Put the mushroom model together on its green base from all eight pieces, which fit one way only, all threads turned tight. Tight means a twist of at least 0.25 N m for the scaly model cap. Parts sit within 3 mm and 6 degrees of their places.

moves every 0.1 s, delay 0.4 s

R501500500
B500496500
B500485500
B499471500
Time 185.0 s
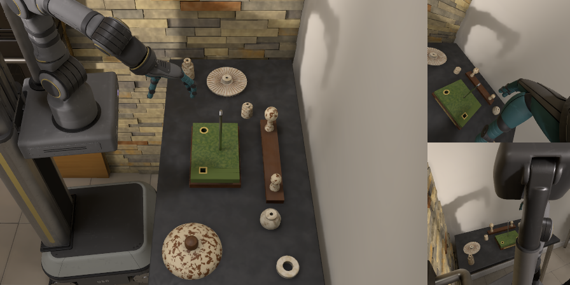C552 R472694447500600500599500510080t513490603i518589604m503590605e388658492

B499458500
B499448500
B499441500
R501500499 B498438500
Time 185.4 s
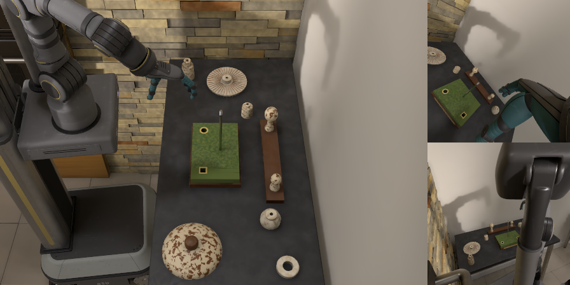C552 R473694442500600500599500511080t513490603i518589604m503590605e388658486

B499439499
B499444499
B499453500
B499466500
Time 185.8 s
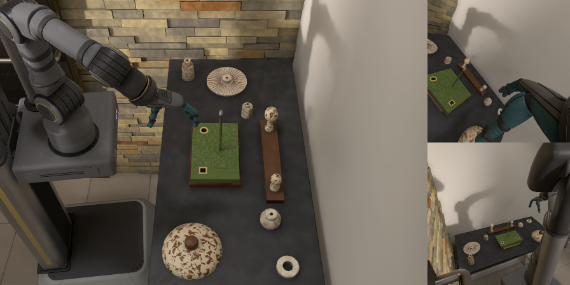C552 R475694414500600500599500510080t513490603i518589604m503590605e390658462

B500480500
hold
hold
hold
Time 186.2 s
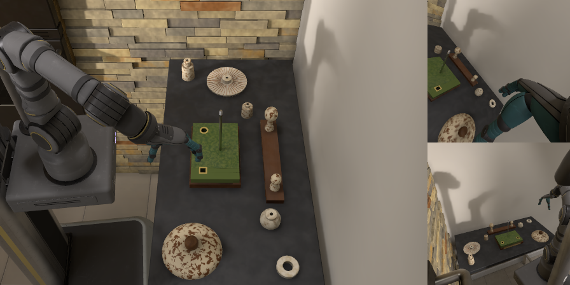C552 R476695397500600500599500510080t513490603i518589604m503590605e392658442

hold
hold
hold
hold
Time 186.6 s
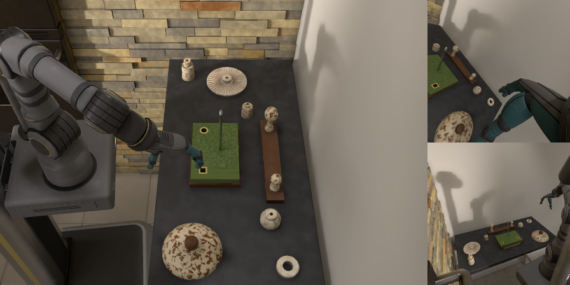C552 R476694396500600500599500510080t513490603i518589604m503590605e392658441

Ri501500500m501500500
Ri502500500m502500500
hold
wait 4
R509509500t500504501i500492501m500495500
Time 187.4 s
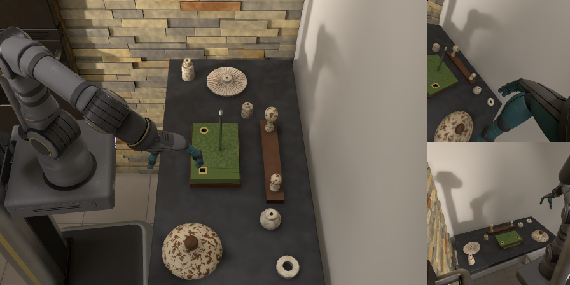C552 R476694396500600500599500510080t513490603i520589604m505590605e392658441

R518520500501500500500t500510501m500490500
R530533500504501501500t500508501i500494500m500495500
R537542500506502501500t500506500i500497500m500495500
R542547500509503501500t500503500m500498500
R543549500510504500500t500509501i500495501m500494500
R544549500511504500500t500502500i500499500m500499500
R544550500510504500500t500498500
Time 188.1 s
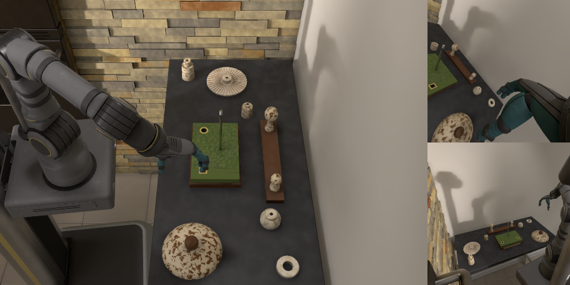C552 R483702396499600503600501510070t513498605i520581605m505582605e399658437

R545549500511504500500m500501500
R545549501511504500500
R546548501511504499500
R546547501510504499500
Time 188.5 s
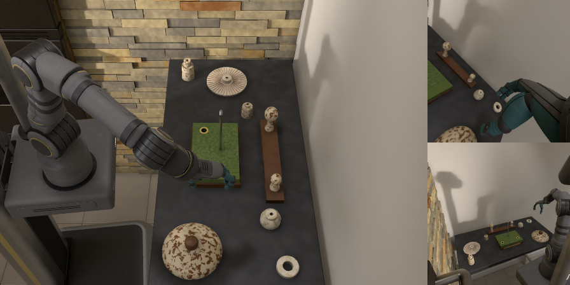C552 R499720396498599516600501506062t513503605i520578606m505579605e414661430

R546546502510504499500
R545544502510504499500
R540540503509503499500
R533534504506502499500
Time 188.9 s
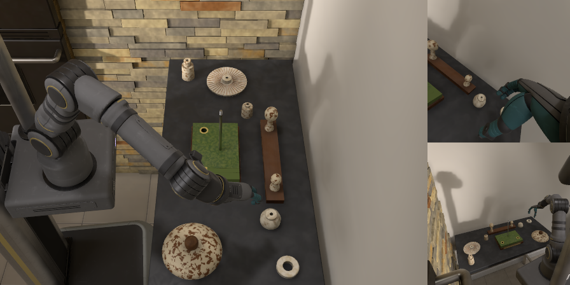C552 R515738397499596529600501501066t513500605i520579605m505579605e431670422

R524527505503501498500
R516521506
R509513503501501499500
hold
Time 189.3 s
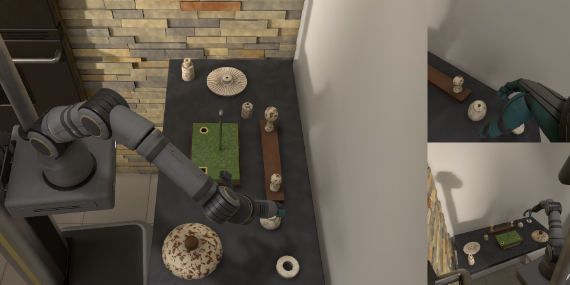C552 R531753398500592540600501497066t513500605i520579605m505579605e443685416

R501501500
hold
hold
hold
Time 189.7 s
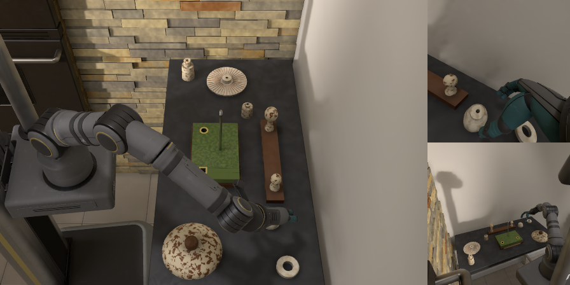C552 R536760400501591542600500496066t513500605i520579605m505579605e446690414

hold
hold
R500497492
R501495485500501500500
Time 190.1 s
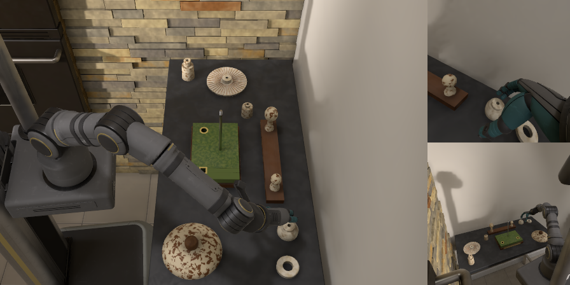C552 R536761400501591542600500496066t513500605i520579605m505579605e446690415

R505495481500506500500
R509497483500512500500
R512500487500516500500
R514501491500518500500
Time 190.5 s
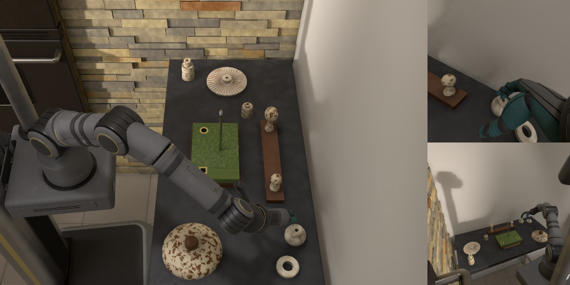C552 R536760398502591542600500496066t513500605i520579605m505579605e446690414

R514503493499519500500
R514505495499519499500
R512507497499516499500
R510509499500513500500
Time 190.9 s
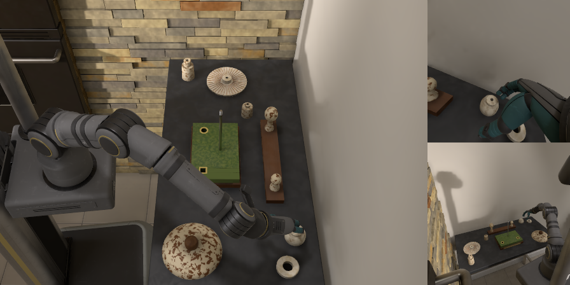C552 R540759392509590542598501479066t513500605i520579605m505579605e447691414

R507507500500508500500
R503503500
hold
hold
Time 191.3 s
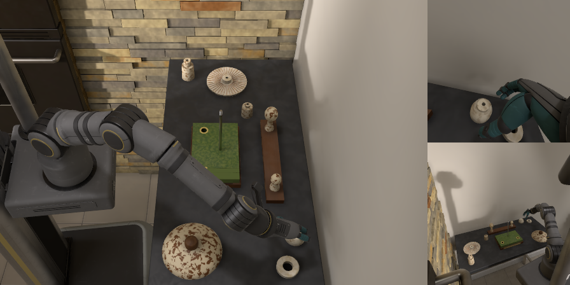C552 R546762391518591538591500458066t513500605i520579605m505579605e449691418

hold
R505509502
R510518504
R513527508
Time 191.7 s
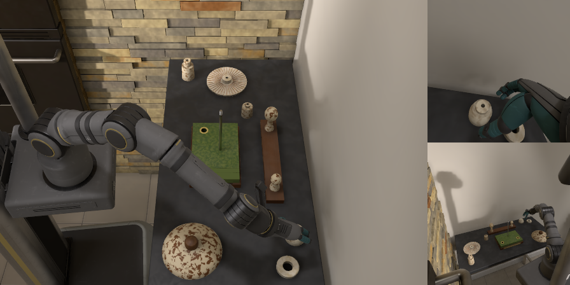C552 R546763391519591538590500456066t513500605i520579605m505579605e450692418

R512529509t500501500i500497500m500497500
R508527509t500503500i500495500m500495500
R505521508i500495500m500495500
R503512505t500503500i500495500m500495500
Rt500503500i500495500m500495500
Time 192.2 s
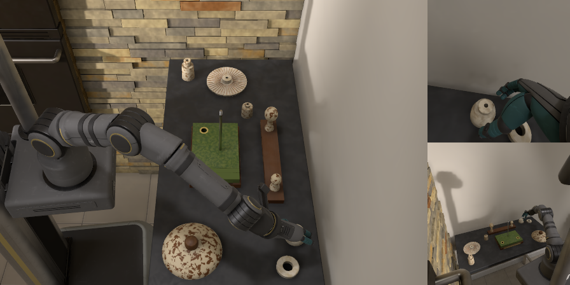C552 R549769393518591538590500456066t513500605i520579605m505579605e453698418

Rt500503500i500495500m500495500
Rt500503500i500495500m500495500
Rt500503500i500495500m500495500
Ri500498500m500498500
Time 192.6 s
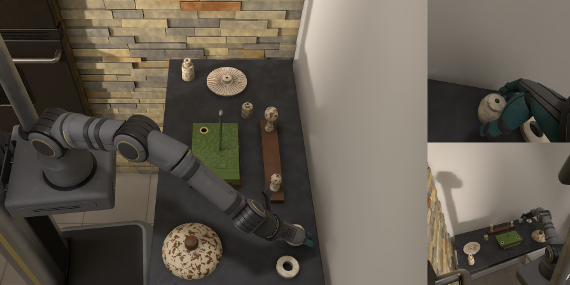C552 R551776395519591538590500456056t513503605i520571605m505572605e454702418

Rt500514499i500494499m500494498
Rt501525497i499490499m500490497
Rt502528496i499488498m500488497
R500497501t502529495i499485498m500486497
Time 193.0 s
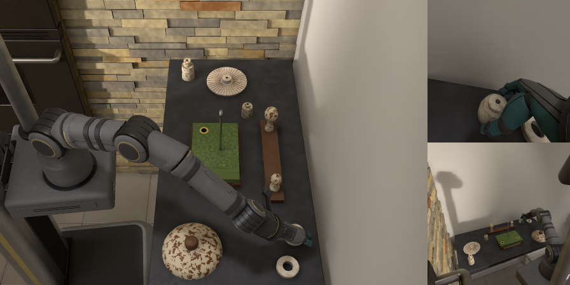C552 R551777395519591538590500456049t513506605i520568605m505568605e454702418

R499489503
R498479508500499500500
R495468518500496500500
R491462529501492500500
R488459537501487500500
R485459540500483501500
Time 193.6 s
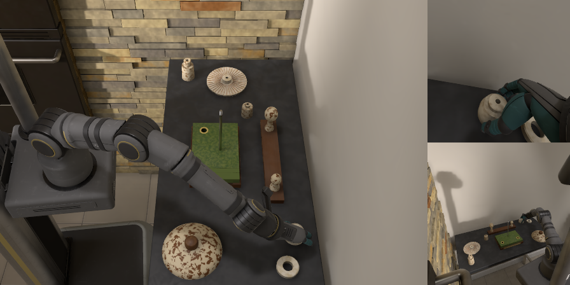C552 R551775396519591538590500456048t513507605i520567605m505567605e454699419

R483461542500480501500
R482462542500479501500
R480463541500478500500
R479462540500478500500
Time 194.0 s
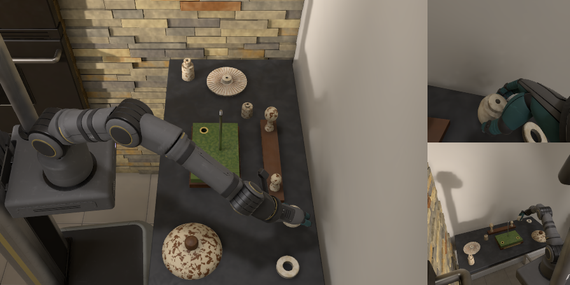C552 R548761406515590540594500466048t513507605i520567605m505567605e449688423

R477463539501478500500
R476464539501479501500
R474465539500479501500
R473465539500478501500
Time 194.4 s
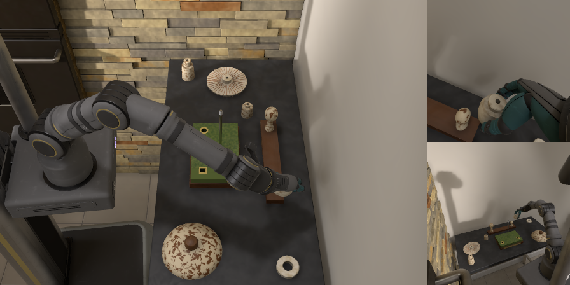C552 R540746423503591542600499495048t513507605i520567605m505567605e442679427

R471465538500478501500
R469467537501479501500
R467468536501479500500t503529495
R465470536501479500500
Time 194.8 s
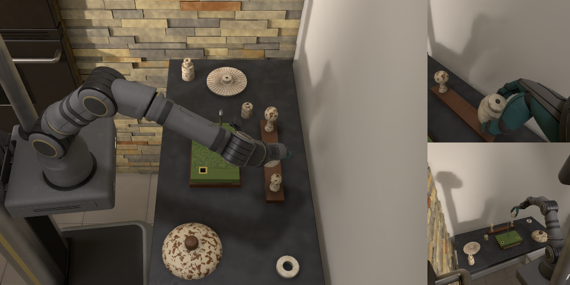C552 R532735436493591541598500517048t513507605i520567605m505567605e436672430

R463473534500480501500
R463478532500482501500
R466489527500487501500
R472501521501492501500
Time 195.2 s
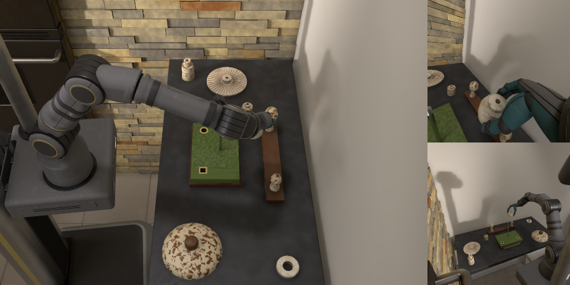C552 R520723449482591538591500543048t513507605i520567605m505567605e429667433

R482512512
R491516506500498500500
R498512501
R500505500
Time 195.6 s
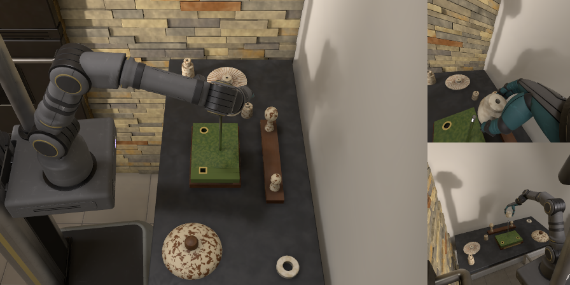C552 R507717460475591534580500560048t513507605i520567605m505567605e422663436

hold
hold
R500500499
R500502499
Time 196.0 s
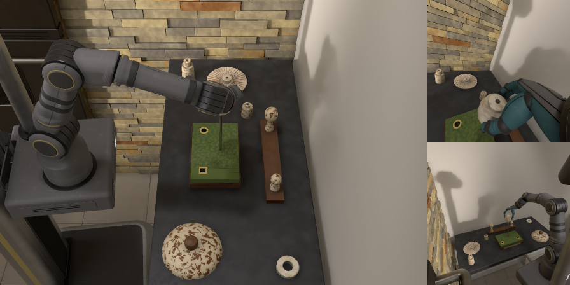C552 R503721463474591533579500562048t513507605i520567605m505567605e421662436

R500504499
R501505499
R501505499
R500505499
R500506499
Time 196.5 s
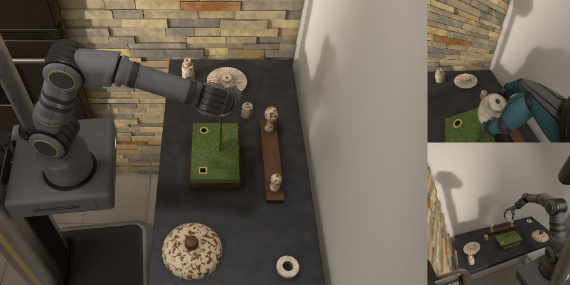C552 R503722463474591533579500562048t513507605i520567605m505567605e421662436

R500506500
R500506500
R500505500
R500505499
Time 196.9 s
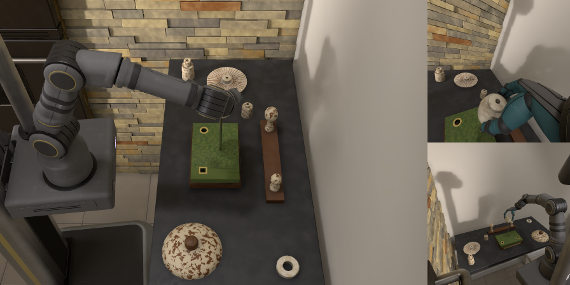C552 R503724462474591533579500562048t513507605i520567605m505567605e421663436

R501505499
R500504499
R500502500
hold
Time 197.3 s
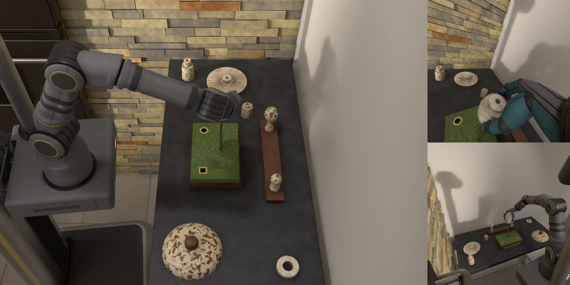C552 R503727462474591533579500562048t513507605i520567605m505567605e422663436

hold
hold
R501510499
R501520499
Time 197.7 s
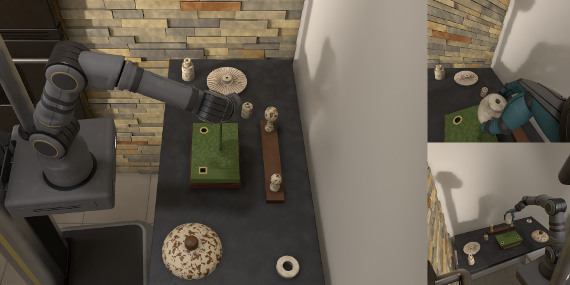C552 R503728463474591533579500562048t513507605i520567605m505567605e422663436

R501531499i498485497
R500535500e512506501
R500538500
R500539500
R501539499
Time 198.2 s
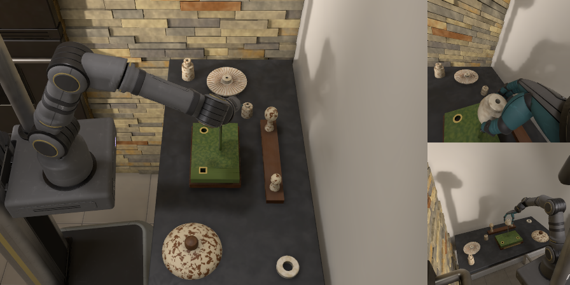C552 R503735462474591533579500562048t513507605i520567605m505567605e424664435

R500539499
R500538499
R500536499
R500530500
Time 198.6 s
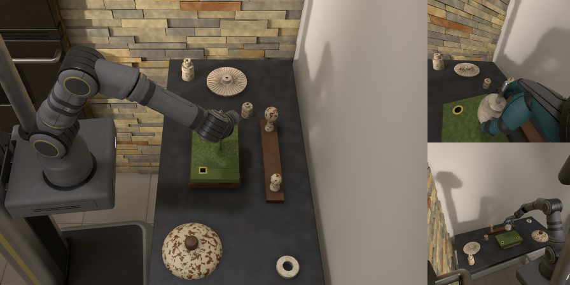C552 R503748462474591533579500562048t513506605i520567605m505567605e430667435

R500523500
R500516500
R501511499
hold
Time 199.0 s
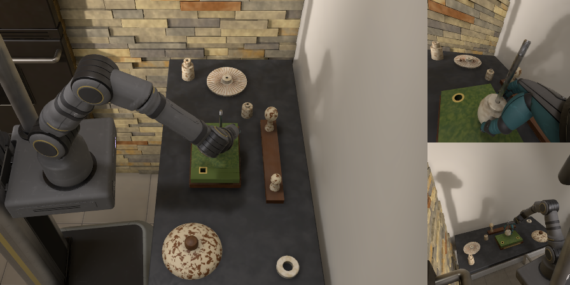C552 R503761462474591533579500562048t514506605i520567605m505567605e436671433

hold
R500501500
hold
hold
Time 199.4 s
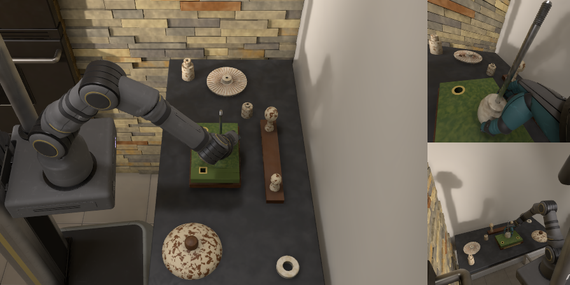C552 R503766462474591533579500562048t514506605i520567605m505567605e438673432

R500501500500499501500t501515499i499492499m500493499
R500501500500498501500t501500500i500500501m500499500
Rt500499500i500501500m500501500
R501500498500499500500t500499500i500501500m500502500
R507496492t499499500i500502500m500502500
R515491484t499498500i500503500m500503500
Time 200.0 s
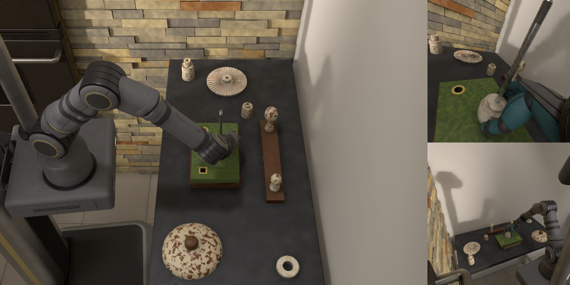C552 R503766462473591533578500562049t514505605i520568605m505567605e438673432

R525484482t499493500i500510500m500510500
R533478487t499501500i500503500m500503500
R535474502501499501500t499504500
R534472519
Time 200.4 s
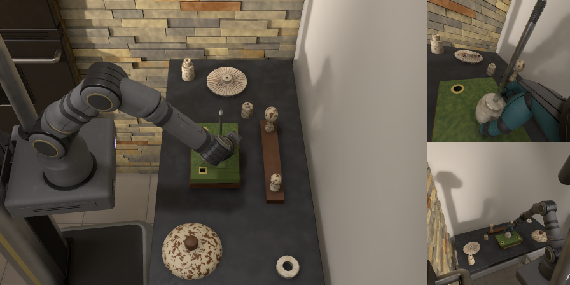C552 R506765460473591533578500563054t514503605i520570606m505570605e439674431

R527473536501498500500
R520475547501498500500
R510479554
R503481557502499501500
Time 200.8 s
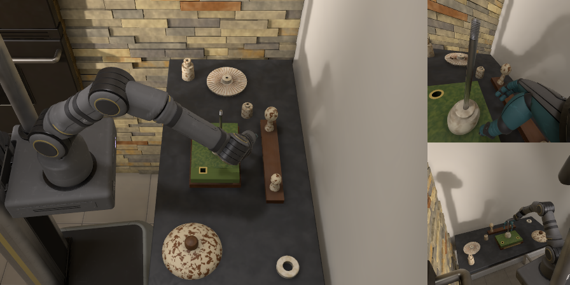C552 R519755461472590533577501564056t513504605i520573606m505573605e444678432

R496485558502498501500t500501500
R491488558
R486491558501498501500
R481493557501498501500
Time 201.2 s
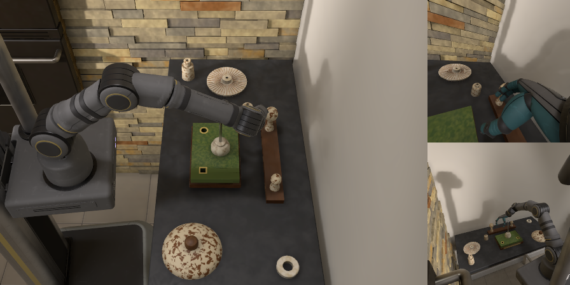C552 R523748478470590533576501566056t513505605i520573606m505573605e445680439

R477496555502498501500
R474498553502498500500
R470501552501498501500
R467503550501498501500
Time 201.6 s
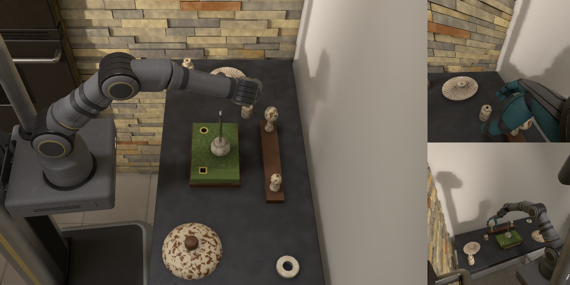C552 R517745502468588534573501568055t513505605i520573606m505573605e444678447

R465506548501498501500
R463509546502498501500e489495517
R462511543
R462514539501498501500
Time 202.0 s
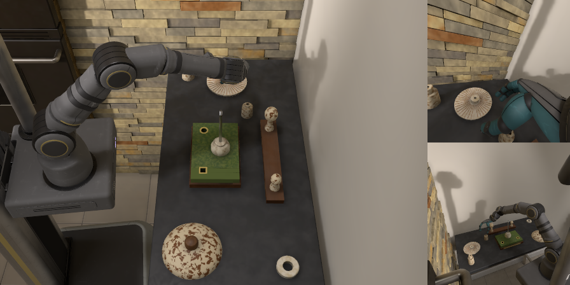C552 R508745519466588534572501569055t513505605i520573606m505573605e440676453

R467516531
R472517525
R479516518
R485514513
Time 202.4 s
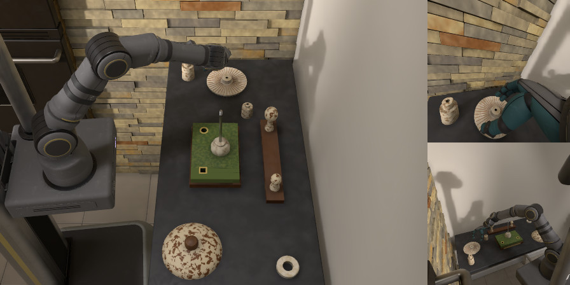C552 R494749535465587535571500571055t513505605i520573606m505573605e436674458

R492509506
hold
hold
hold
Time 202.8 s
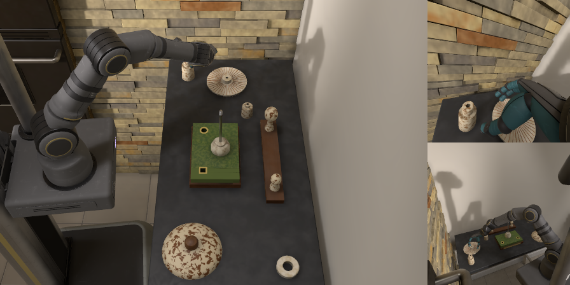C552 R485755543464587535570501571055t513505605i520573606m505573605e436675461

hold
hold
hold
R501499498
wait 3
R496508502
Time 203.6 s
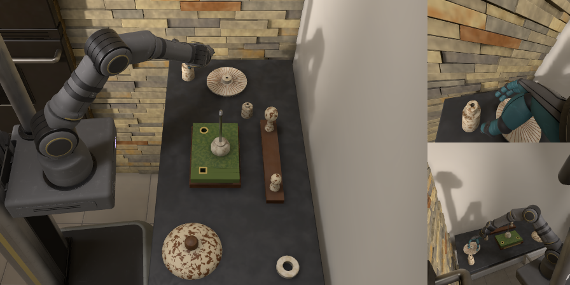C552 R485756544464587535570500571055t513505605i520573606m505573605e436675461

R492518506
R488528510501499500500
R486533512
R485534513
R486533512t500502500i500498500m500497500
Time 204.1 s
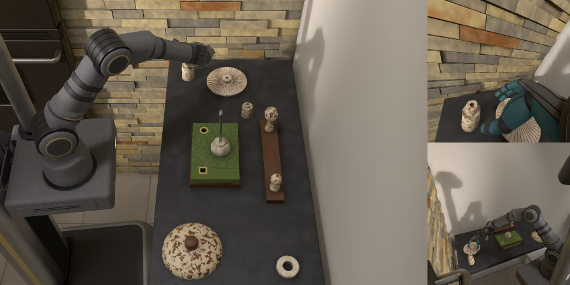C552 R484757544464587535570500571055t513505605i520573606m505573605e437676461

R488527510t500504500i500496500m500495500
R492520507i500496500m500495500
R496511504t500504500i500496500m500495500
Rt500503500i500495500m500495500
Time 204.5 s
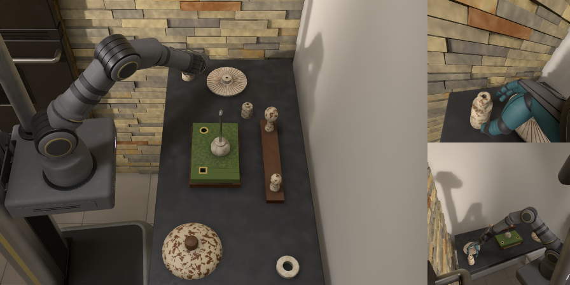C552 R478771549464586535569500572054t513506605i520573606m505573605e443683463

Rt500504500i500495500m500495500
R500499499t500504500i500495500m500495500
Rt500504500i500494500m500495500
Rt500499500i500494500m500500499
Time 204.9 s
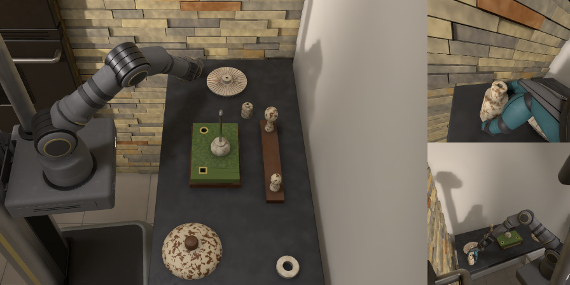C552 R476776551464586535569500572045t513510605i520568606m505567605e446687463

Rt500505499i500497499m500498499
Rt501517497i499494498m500493498
Rt502527494i498490497m500489497
R501497499t501520496i499491498m500491498
